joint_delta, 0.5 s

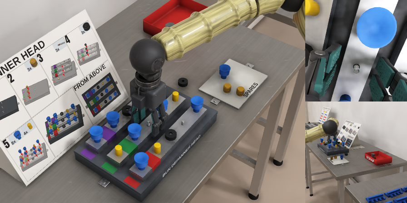R joints 122 45 69 109 -68 -86 -17, 687 -173 923, 0 0 -100, -97 25 0, 56. Torso joints 430. Base. Camera 343 642 1871, 27 -66 -70, -93 -38 0

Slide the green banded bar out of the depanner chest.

R493501497505492508503500 B500500500
